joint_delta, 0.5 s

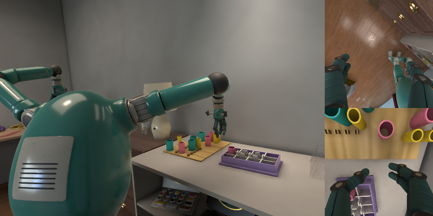R joints 113 106 -103 85 107 -77 29, 444 -576 102, 1 -1 -100, 86 -51 1, 43, tips 0 -31 145, 12 29 146, -12 30 146. L joints 32 124 12 107 -52 97 -60, 376 379 300, 0 0 -100, 0 -100 0, 126, tips 0 75 145, 12 -74 147, -12 -74 147. Torso joints 408. Base. Camera -668 -456 404, 98 18 -12, 17 -98 -7

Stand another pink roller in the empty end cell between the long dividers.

R487239489183578482438501t500500500i500500500m500500500 L501499499500500500500500 B500500500
